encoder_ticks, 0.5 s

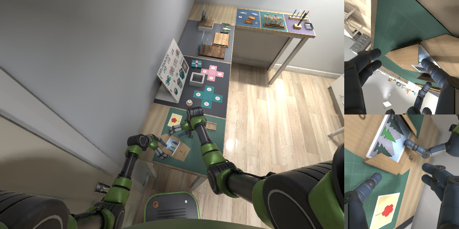R joints -8 11 74 3 -85 -89, 510 -62 63, -7 68 -73, -7 73 68, 73, tips 0 -45 146, 12 44 147, -12 44 147. L joints -12 -5 83 29 -50 -158, 415 8 35, -26 -64 -72, 93 3 -37, 72, tips 0 45 145, 12 -44 147, -12 -44 147. Torso joints 816. Base. Camera 100 -5 956, 53 -4 -85, -8 -100 0
1962,2169,2890,2083,1085,1040,73,0,-45,146,12,44,147,-12,44,147,1907,1997,2990,2380,1476,250,72,0,45,145,12,-44,147,-12,-44,147,816,0,0,2048

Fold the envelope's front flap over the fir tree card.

2060,1975,3124,2082,1053,1203,73,0,-45,146,12,45,147,-12,45,147,1906,2004,2971,2376,1470,255,84,0,56,145,12,-44,147,-12,-44,147,815,0,0,2048
